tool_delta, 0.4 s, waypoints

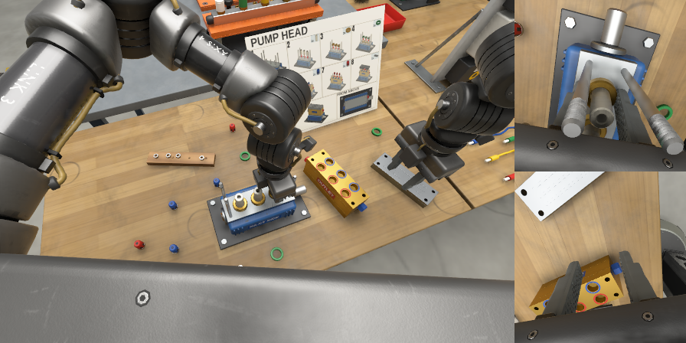R 327 480 265, 0 100 0, 34 0 -94, 44. L 45 536 252, 8 100 3, 35 0 -94, 34. Base. Head 3 60. Camera 620, 0 87 50, 100 0 0

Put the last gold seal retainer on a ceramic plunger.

R500500499 L500500500500500500515 B500500500
